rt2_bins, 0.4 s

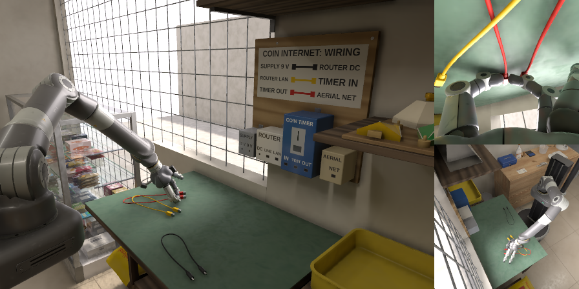R 732 157 789, 45 -26 -85, 71 69 16, 8, tips 0 -18 158, 30 124 157, 0 13 160, -30 124 157. Camera -170 -693 1384, 79 55 -27, 58 -82 0

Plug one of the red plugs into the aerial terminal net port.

0 128 125 130 128 128 128 255 128 131 127 128 120 134 128 124 126 128 120 134
